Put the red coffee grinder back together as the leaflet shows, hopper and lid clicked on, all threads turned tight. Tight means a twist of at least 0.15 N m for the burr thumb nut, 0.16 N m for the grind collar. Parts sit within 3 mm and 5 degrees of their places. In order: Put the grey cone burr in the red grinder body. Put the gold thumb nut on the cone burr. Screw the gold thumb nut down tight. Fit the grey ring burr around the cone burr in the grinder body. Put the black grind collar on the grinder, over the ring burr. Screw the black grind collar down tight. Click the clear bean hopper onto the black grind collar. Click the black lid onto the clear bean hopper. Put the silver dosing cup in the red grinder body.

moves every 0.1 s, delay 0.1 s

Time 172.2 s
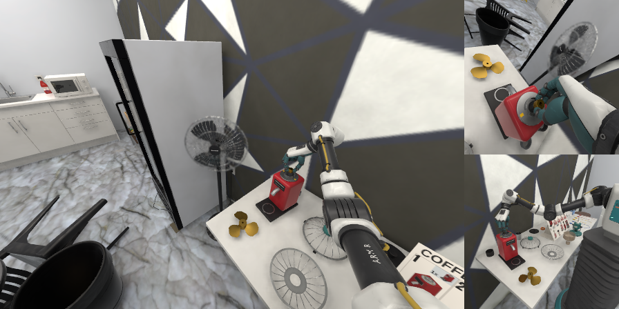C534 R572616396500600500418500557014t515533624i524562625m506563625r491540561l479540555e578594309

R499498499500551500500t502518493i498489496m500491496l500500498
R499498499501554500500r500501498l500501498
R499498499501555500500
R499498499500555500500
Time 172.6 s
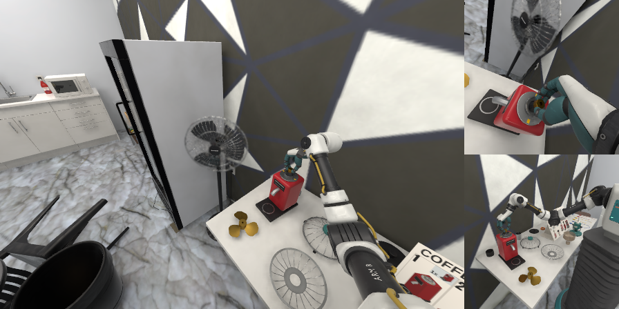C534 R571617396500600500473500596013t516533623i524561625m506562624r491540558l479540552e575606302

R499497499499556500500t501517494r499501499l500501499
R500497499499556500500
R500498499500555499500
R500498498500554499500m500492497r500501499
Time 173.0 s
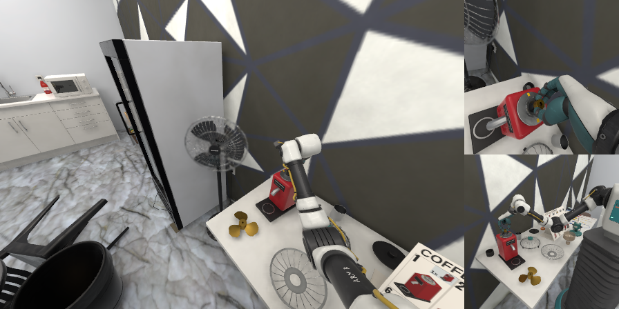C534 R571617396498600500539501592014t516533624i524561625m506562624r490541557l478541551e561610305

R500497498499555499500
R500497498499554500500
R500497498499552499500
R500497498500548499500t500515495i498491497m500494498r500501499
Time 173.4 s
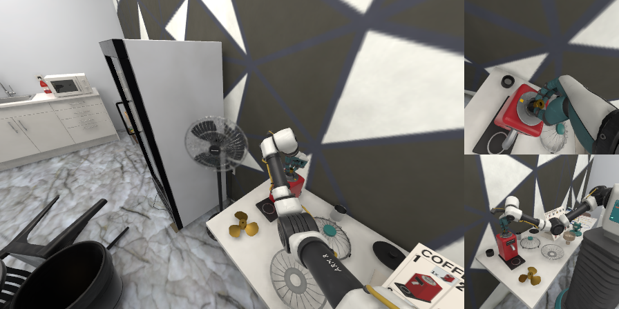C534 R571617396499600500595501532014t516533624i524561625m506562624r490542556l478541551e543599315

R500497498500544499500t500518494i498489497m500493497
R500497497500530500500
Rt501518493
Ri497490496
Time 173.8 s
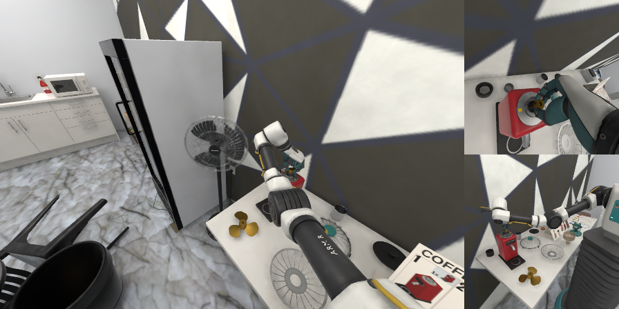C534 R571617396500600500598500482014t515533624i525561625m506562624r490543556l478541551e539586321

hold
hold
Rt500511496i499493498m500496498
Rt500502500i500499500m500499500
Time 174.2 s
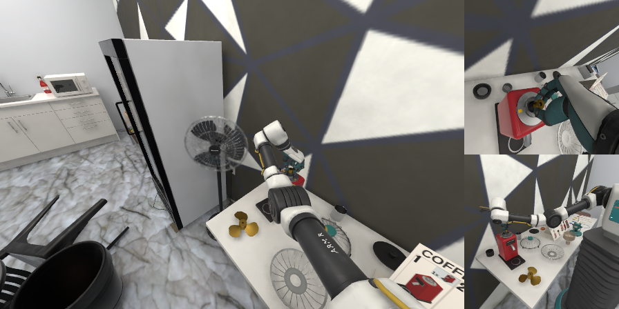C534 R571617395500600500598500481014t516532623i524561625m506562624r490543556l478541551e539586321

Rt500498500i500501500m500502500
Rt499497500i500503500m500504500
Rt499495500i500506500m500506500r500499501l500499501
Rt499494500i499506499r500499502l501498503
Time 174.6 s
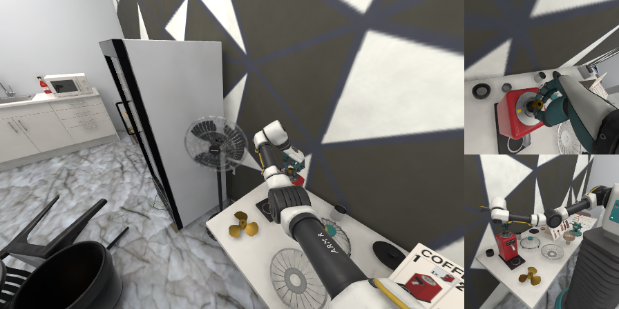C534 R571616395500600500598500481020t516529624i525564625m506565624r490543556l478541551e539587322

Rt500496501i499504500r500499505l500498505
Rr500499504
R500499499500494500500r500499506l500500502
R500498499501479500500r500499505l501500502
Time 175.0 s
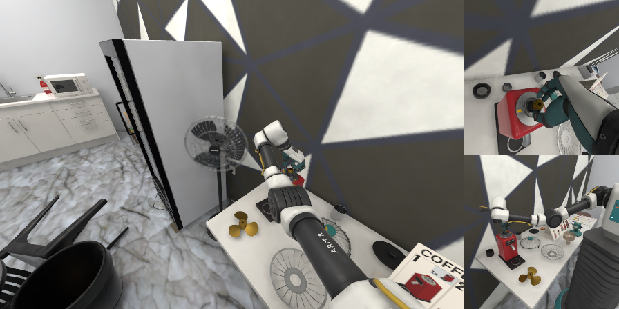C534 R571616396500600500598500482029t515524625i524569625m506568625r490541561l478539556e539586322

R499498498501465500500m500501501r500499504
R499499497500456500500l500500502
R499499498500450500500l500500502
R500498498501446500500r500500501
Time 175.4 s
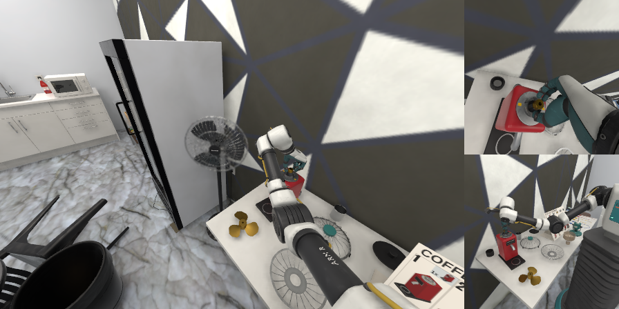C534 R571617396499600500595501530030t515524625i524569625m506569626r490540565l479539558e543599316

R500498498501445499500
R500498498501445499500
R500498499500445500500
R500497499500445500500
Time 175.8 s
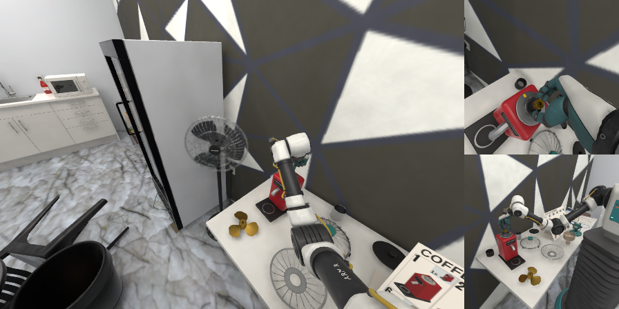C534 R572617396500600500540500592030t515524625i524569625m506569626r490540566l479539559e561610305

R499497499500445500500
R499498499500446501500
R500498499500446501500
R500498499500446501500
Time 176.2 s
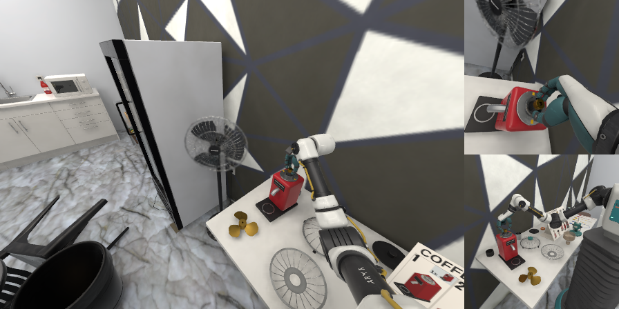C534 R571617396501600500465501594030t515524625i524569625m506569626r490540566l479539559e577604303

R500497499500448501500
R500497499500453501500
R500497499501459501500
R499498499501463501500
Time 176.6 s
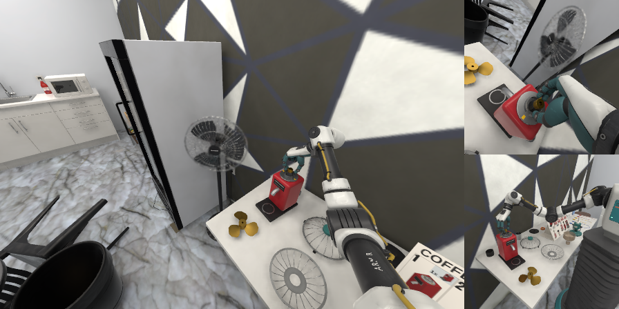C534 R572617396500600500415500553030t515524625i524569625m506569626r490540566l479539559e576592312

R499497499500471500500
R498497498500484500500
hold
hold
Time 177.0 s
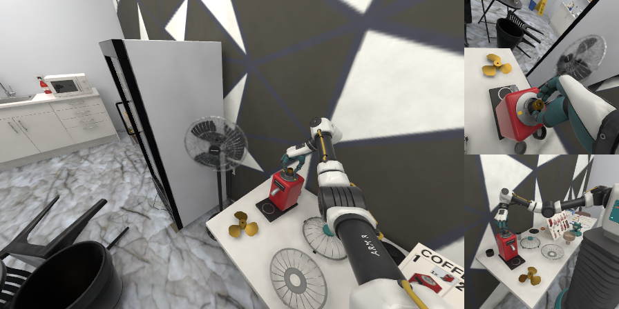C534 R571616396499600500404499529030t515524625i524569625m506569626r490540566l479539559e572582318

hold
Rt500506500i500495500m500495500
Rm500494500
Rt500506500i500495500m500494500
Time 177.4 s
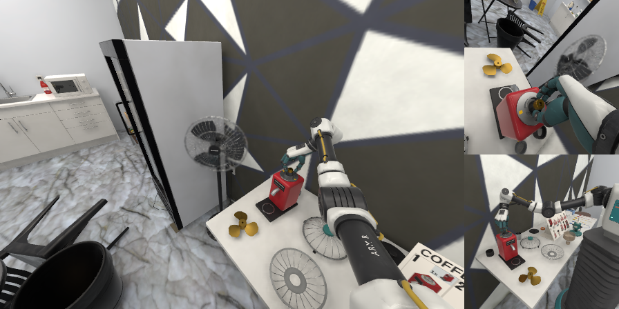C534 R572616396499600500404499529022t515529625i524565626m506565626r490540566l479539559e572583318

Ri500497500
Rt500507498i500496499m500497498r500500499
Rt501515495i499493498m500493497r500500497l500500498
R500498498500501500500t502520493i499491497m500491496l501500497
R500498498500511500500i498491497r500500497
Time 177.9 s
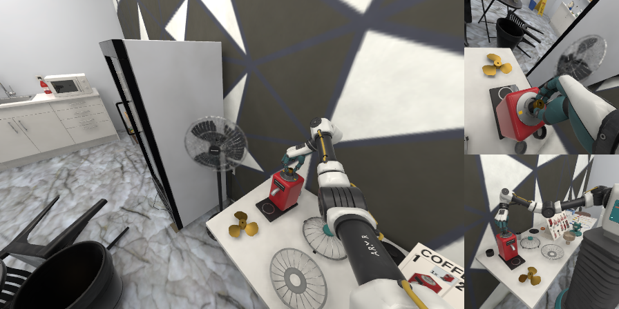C534 R572617396499600500404499529015t515533624i524563625m506562625r490540564l479539558e572583318

R499497498500523499500t502519493i498489496m499490496r500500497l501501497
R499497497500531499500r500500497
R499497497500538500500t502521492i498488496r500500497l500500498
R499497497500545500500m500490496r500500497l500500498
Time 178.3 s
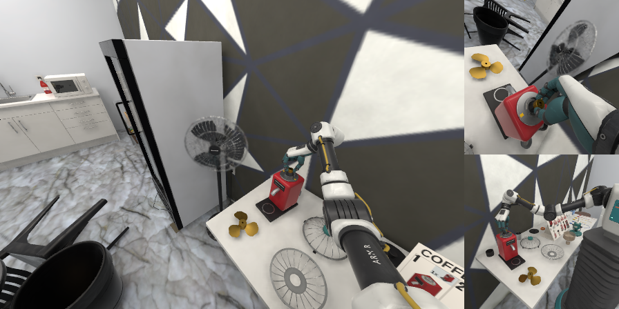C534 R572617396500600500418500558014t515533624i524563625m505562625r491540561l479540555e578595309

R499498498501551500500l500500498
R499498498500553500500r499501498l500501498
R499497498500555501500
R499498499500555500500
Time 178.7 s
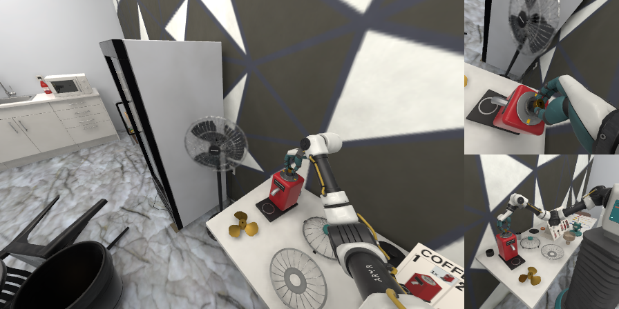C534 R571617395500600500475500597014t515534624i524563625m506562625r490540558l479540552e575607302

R499498499500555500500t503520493r500501499l500501499
R499497499499555500500
R500498499499555500500
R500498499499555499500r500501499
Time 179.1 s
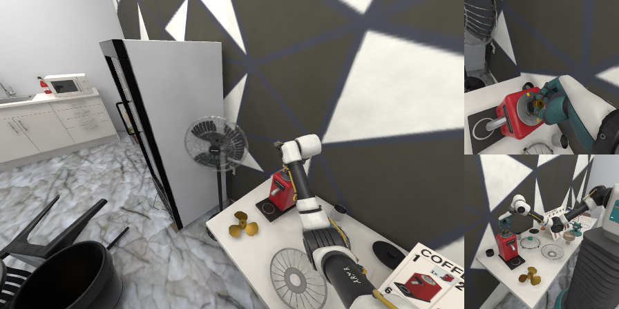C534 R571617396498600501540500592014t516533624i524563625m506561625r490541557l478541551e561610305

R500498499499555499500
R500498499499554499500
R500497499500553499500
R500497498500548499500
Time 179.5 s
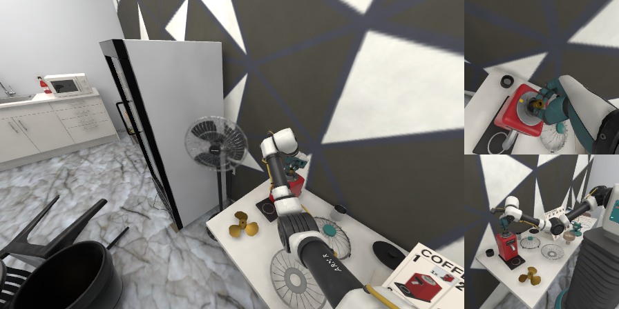C534 R572617396499600500595501530014t516533624i524562625m506560625r490542556l478542551e543599316

R500497498500541500500
R500497498500527500500
R500497498500512500500t501522492m500492497r500501500
hold
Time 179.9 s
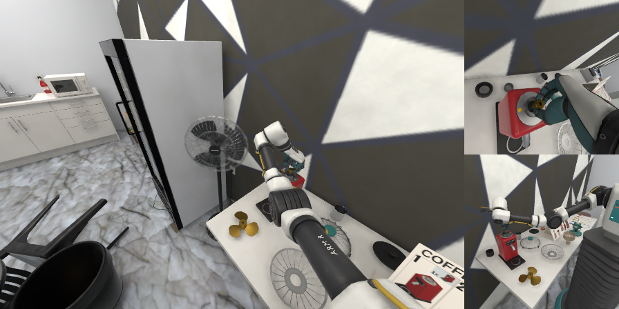C534 R572617396499600500599501483014t516532624i524562625m506560625r490542556l478542551e540587321

hold
Rt501518494i499491497m500494497
Rt500507498i500497499m500498499
Rt500499500i500501500m500501500
Rt500497500i499503500m500503500
R500498498t500496500i499505500m500505500
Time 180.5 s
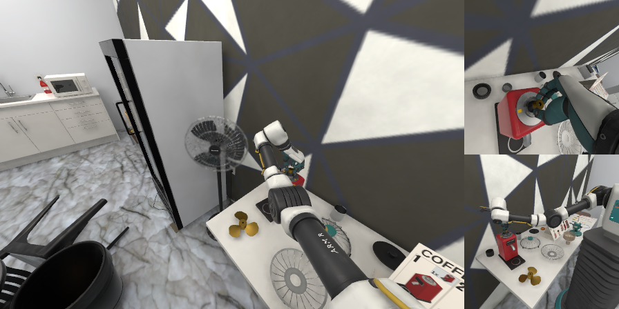C534 R572616396500600500598500481018t516530625i524564625m506562625r490543556l478542551e540587322

Rt500494500i500506500m500507500r500500503l501498502
R499499498500500500500i500503500r500499504l500498505
Rt499497500r500497505l500499504
R499498499500498500500t499500500r500498505l500499503
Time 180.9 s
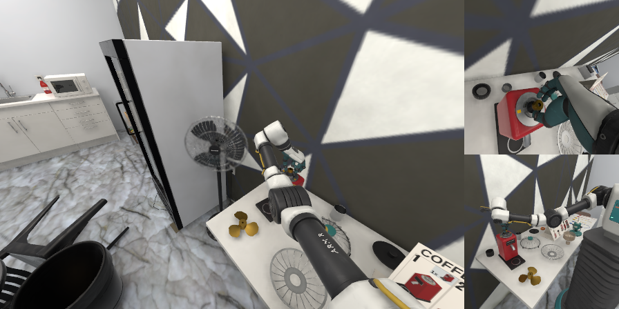C534 R572617396500600500598500481029t516525625i523569625m506569625r490542560l478540554e540587322

R499498499500485500500r500499505l500500502
R499498499501470500500
R499499497501459500500l500500502
R500498497500452500500r500500501l501499502
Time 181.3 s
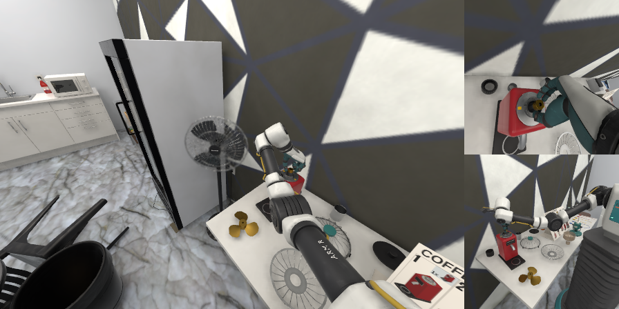C534 R572617396499600501600501508029t515525625i523569625m506569625r490540565l478539557e541593319

R500498498500448499500l501500502
R500498499501445499500
R500498498501445500500l500500501
R500498498500445500500
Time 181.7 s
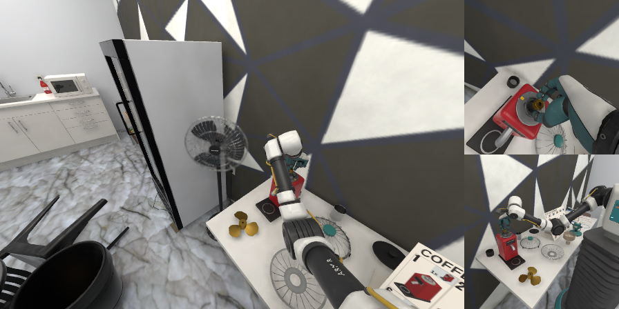C534 R572617396500600500562500578029t515525625i523569625m506569625r490540566l479539559e554609307

R500497498500445500500
R499498499500446500500
R499498499500446500500
R499498499500445501500
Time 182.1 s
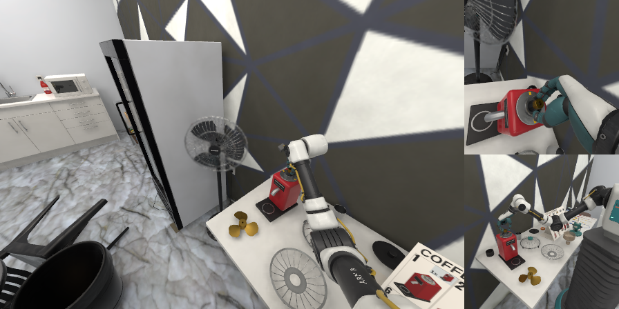C534 R571617396501600500491500600029t515525625i523569625m506569625r490540566l479539560e572608302

R500497499500446501500
R501497499501446501500
R500497499501449501500
R500497499500456501500
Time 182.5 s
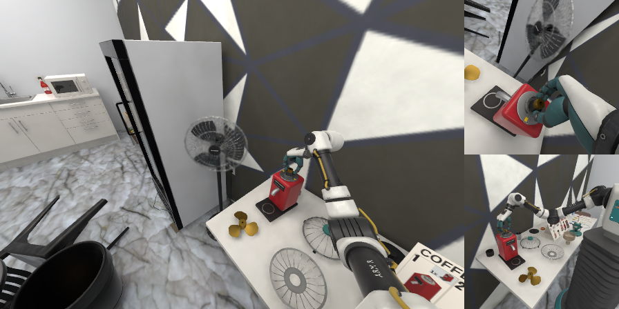C534 R572617396500600500427500568029t515525625i523569625m506569625r490540566l479539560e578596308

R499497500500462500500
R499498499500468500500
R498498498500479500500
hold
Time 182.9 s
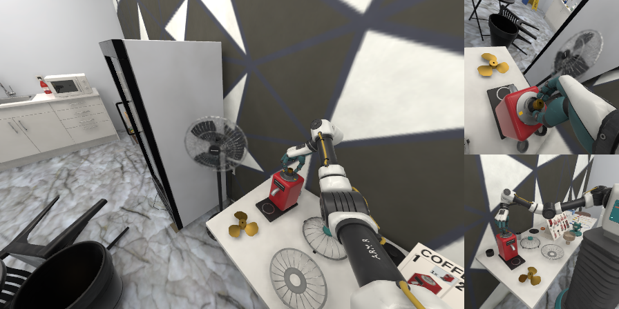C534 R572617396499600500405499532029t515525625i523569625m506569625r490540566l479539560e573585316

R500498497
hold
hold
Rt500506500i500496500m500495500
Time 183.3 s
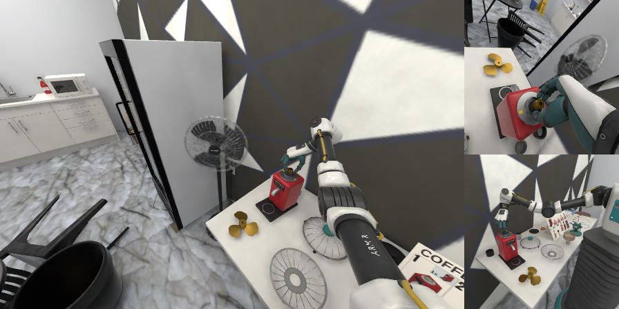C534 R572617396500600500404500528029t515525625i523569625m506569625r490540566l479539560e571582318

hold
Rt500506500i500496500m500495500
Rt500504500i500496500m500495500
Ri500496500
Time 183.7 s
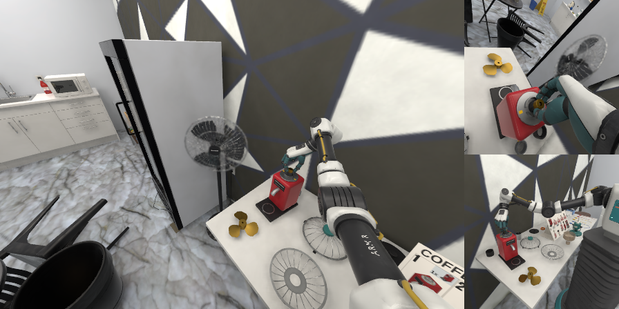C534 R572617396500600500404500529019t515531625i523565625m506564625r490540566l479539560e571582318

Rt500505498i500498499m500498499
Rt501514495i499495498m500495497r500501498l500501498
Rt502522492i499491497m500491496r500500497l501500497
R499497498501507500500t503521492i499490497m500490496l501500497
R499497498500519500500i498489497r500500497l501501497
R499497497500529500500t503520493m499490496r500500497l500500498
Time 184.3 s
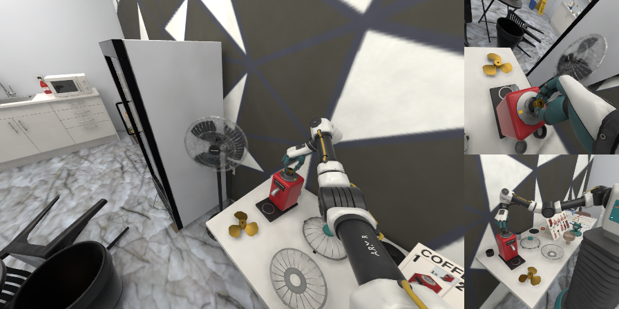C534 R572617396500600500405500531014t515534624i524563625m506563625r491540563l479539557e572584317

R498497497500535500500l500500498
R498497497500542500500r500500497l500500498
R498498498500549500500
R498498498500552500500r499501497l500501498
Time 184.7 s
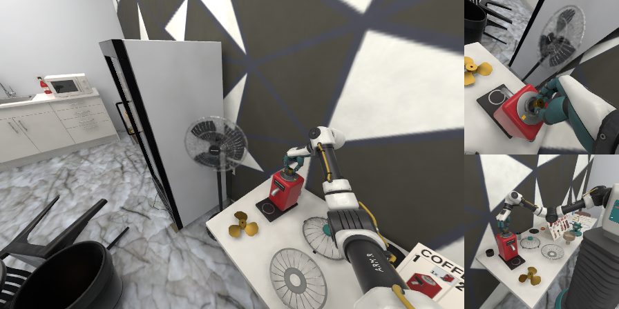C534 R572617395500600500436500577014t515534624i523564625m506562625r491540559l479540554e579600304

R498498498500553500500
R498498499500555500500
R499498499500556500500i499488496r500501499l500501499
R499498499500556500500
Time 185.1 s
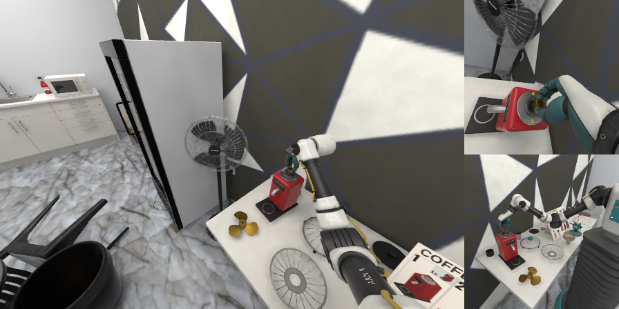C534 R571617396499600500505500600014t515534624i523564625m506562625r490541557l479541552e568609303

R499498499499555500500
R499498499499555500500r500501499
R499498499499555500500
R500498499499555499500
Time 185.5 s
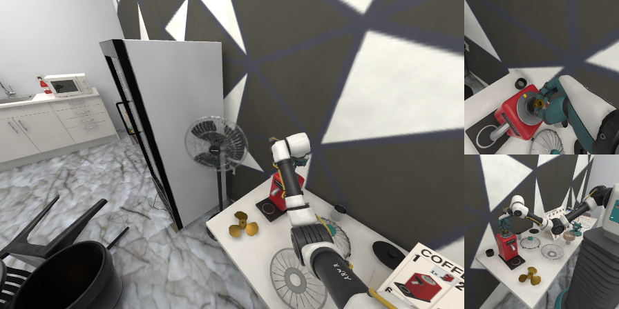C534 R571617396499600501573501569014t515534624i524563625m506561625r490542556l478541551e550607310

R500497499499553499500
R500497499499550499500
R500497499500545500500
R500497498500534500500
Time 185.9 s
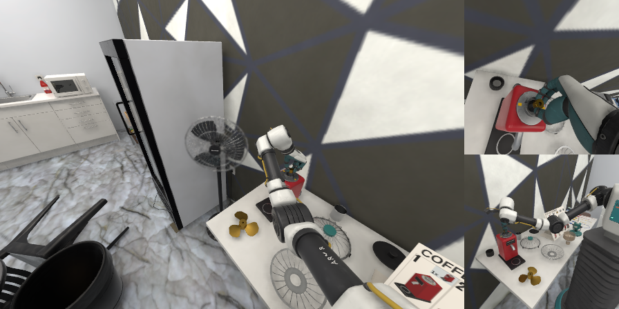C534 R571617396499600500599501512014t515533624i524563625m506561625r490542556l478541551e542596317

R501497498500518500500
hold
hold
Rt502517494i498492497m500494497r500501500
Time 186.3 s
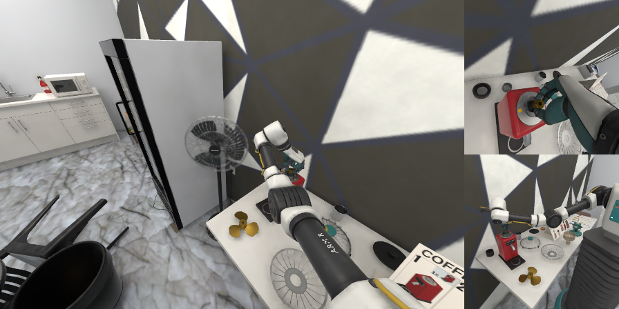C534 R571617395500600500598500481014t515533624i524562625m506561625r490542556l478541551e540586322

Rt501506498i499497499m500498499r500501500
Rt500499500i500501500m500501500r500499500
Rt500497500i500503500m500503500r500499500
Rt500496500i500505500m500506500
Rt500494499i500506500m500506500r500500503l500499501
Ri500503501m500504501r500499504l500498505
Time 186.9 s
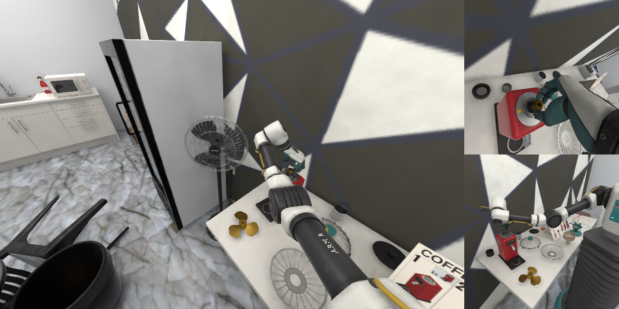C534 R572616396500600500598500481022t515528625i524565625m506564625r490542556l478541551e540587322

Rt500498500m500502501r500499507l501498505
R498498499500497500500l500499502
R498498498501484500500r500499504l501499503
R499499498501469500500r500500502
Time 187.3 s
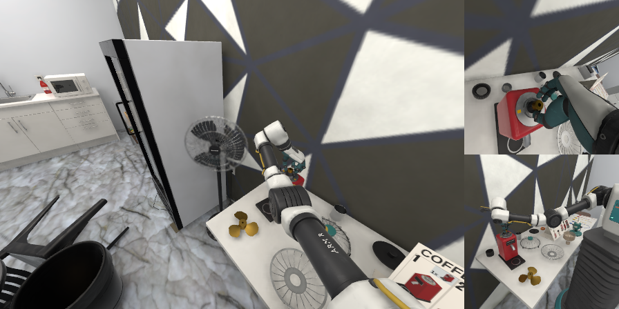C534 R571616396499600500599501485029t515524624i524569626m506568625r490541563l478539556e540589320

R500499497500458500500r500500502
R500498498500451500500m501501500l500500501
R500498498501447499500l500500501
R500498498501446499500
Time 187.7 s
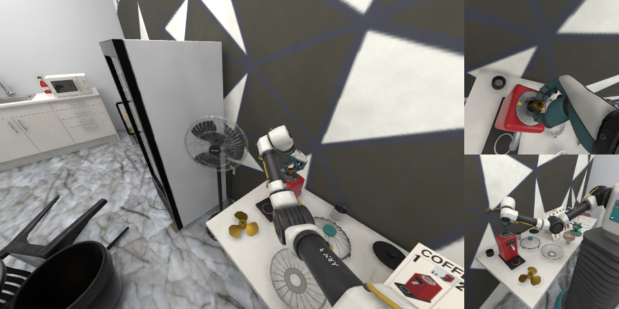C534 R572617396499600500594501534029t515525624i524568626m506568625r490540566l479538558e545602314

R500498498501445499500l500501501
R500498499500445500500
R499498499500445500500
R499498499500445500500
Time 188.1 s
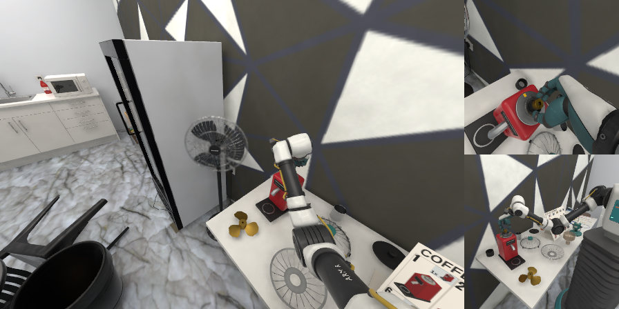C534 R572617396500600500545500589029t515525624i524568626m507569626r490540566l479539559e559610305

R499498498500445501500
R500498499500445501500
R501497499500446501500
R500497500500447501500
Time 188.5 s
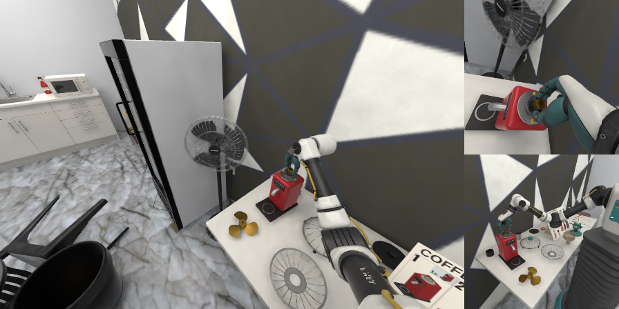C534 R571617396501600500461500592029t515525624i524568626m507569626r490540566l479539560e578602304

R500497499500451501500
R499497499501457501500
R500497499501462500500
R499498499500468500500
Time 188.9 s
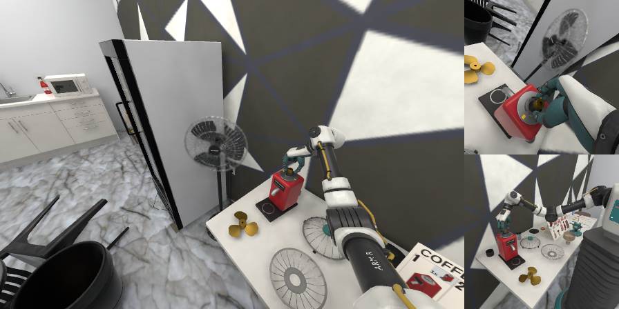C534 R572617396500600500414500551029t515525624i524568626m507569626r490540566l479539560e575589313

R498497498500480500500
hold
R500498497
hold
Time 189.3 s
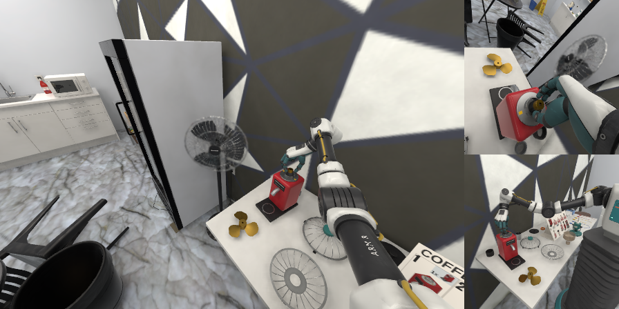C534 R572617396499600500404499529029t515525624i524568626m507569626r490540566l479539560e572583318

R500498498500500500500t500501500i500498500m500498500
Rt500511500i500493500m500489500
Rm500492500
Rt500505500i500493499m500494499
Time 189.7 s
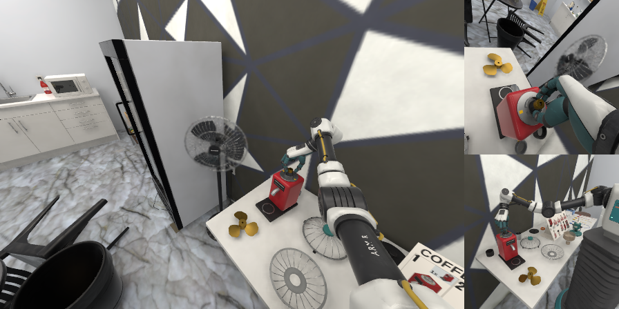C534 R572617396499600500404499529024t515527624i524566626m507566626r490540566l479539560e571582318

Ri500497499
Rt501512496i499493498m499492497r500500499l500500499
Rt503523491i498489496m499488495r500500497l500500497
Rt503528488i497486495m499485493l501500497
Rr500500497
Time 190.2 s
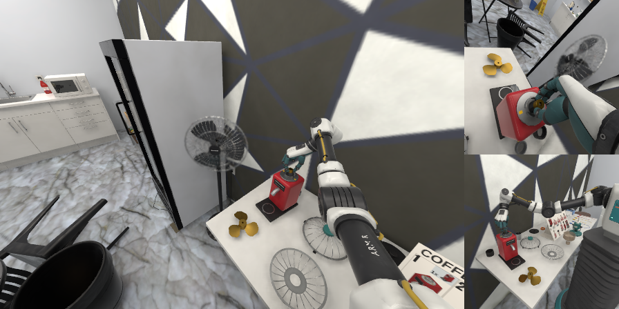C534 R572617396499600500404499529014t515533624i524562626m507562626r490540563l479539557e572583318

R499498498500508500500i497485495m499485493r500500497l501501498
R499498498500521500500t502518493i499489496m499488495l500500498
R499498497500531500500r500500497l500500498
R499498497500537500500t502521492i498488496m499487495l500500498
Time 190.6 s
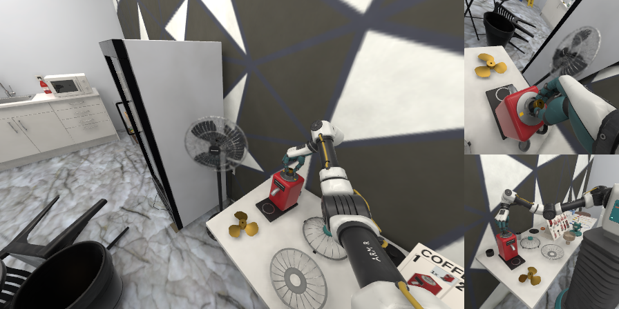C534 R572617396499600500411499545014t515532624i524561625m507562626r491540561l479540555e574587315

R500498497500544500500t503525491i497487496m499486494r500500497l500501498
R499498498500550500500t504527489i497486495m499484493l500501498
R499498498500553500500r499501498l500501498
R499498498500554500500
